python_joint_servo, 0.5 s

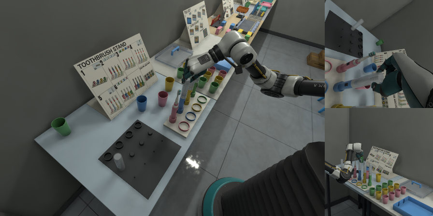R joints 25 47 110 52 -76 -20, 544 -402 225, 29 -18 -94, 84 52 16, 14, tips 15 26 124, 15 66 125, 7 45 63, -10 42 56, -22 42 51. Torso joints 341. Base. Camera 656 128 643, -2 -65 -76, -100 -6 8
arm.servo_j([0.444, 0.823, 1.915, 0.903, -1.330, -0.343])
arm.gripper.move(0.014)
arm.move_thumb(0.015, 0.026, 0.124)
arm.move_index(0.015, 0.066, 0.125)
arm.move_middle(0.007, 0.045, 0.063)
arm.move_ring(-0.010, 0.042, 0.056)
arm.move_little(-0.022, 0.042, 0.051)
torso.move(0.341)
base.move(0.000, 0.000, 0.000)

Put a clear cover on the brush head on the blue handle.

arm.gripper.move(0.027)
arm.move_thumb(0.015, 0.018, 0.125)
arm.move_index(0.015, 0.074, 0.126)
arm.move_middle(0.007, 0.043, 0.069)
arm.move_ring(-0.010, 0.040, 0.060)
arm.move_little(-0.021, 0.040, 0.055)
